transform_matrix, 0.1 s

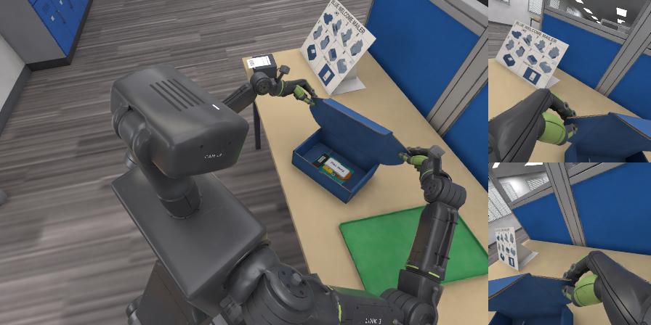R 656 -179 978, 20 79 -58, 97 -25 0, 0, tips 15 40 124, 25 51 125, 6 54 125, -10 42 56, -22 41 51. L 650 175 978, 25 -78 -57, -95 -30 0, 0, tips 15 -38 124, 24 -50 125, 7 -52 125, -10 -42 56, -22 -42 51. Base. Camera -16 -257 1664, 34 48 -81, 75 -66 -7
right matrix: 0.139 0.969 0.203 0.656 0.560 -0.246 0.791 -0.179 0.817 0.004 -0.577 0.978; gripper: 0.000; thumb: 0.015 0.040 0.124; index: 0.025 0.051 0.125; middle: 0.006 0.054 0.125; ring: -0.010 0.042 0.056; little: -0.022 0.041 0.051
left matrix: 0.175 -0.953 0.249 0.650 -0.540 -0.304 -0.785 0.175 0.823 0.003 -0.567 0.978; gripper: 0.000; thumb: 0.015 -0.038 0.124; index: 0.024 -0.050 0.125; middle: 0.007 -0.052 0.125; ring: -0.010 -0.042 0.056; little: -0.022 -0.042 0.051
base: 0.000 0.000 0.000

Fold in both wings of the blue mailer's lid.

right matrix: 0.199 0.922 0.332 0.643 0.494 -0.387 0.778 -0.175 0.846 0.009 -0.533 0.978; thumb: 0.018 0.061 0.114; index: 0.021 0.040 0.121; middle: 0.005 0.045 0.120; little: -0.021 0.041 0.052
left matrix: 0.232 -0.897 0.375 0.637 -0.471 -0.441 -0.764 0.171 0.851 0.001 -0.525 0.978; thumb: 0.017 -0.060 0.115; index: 0.021 -0.039 0.121; middle: 0.005 -0.042 0.120
